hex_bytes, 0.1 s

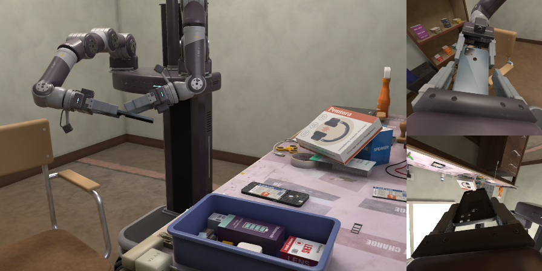R -280 261 1196, 97 26 2, -11 35 93, 76. L -234 256 1205, -92 31 -24, -12 36 93, 87. Camera 423, 0 28 96, 100 1 0

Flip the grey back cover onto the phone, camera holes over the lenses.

8008008008008008003B57F57FE80980080080013B
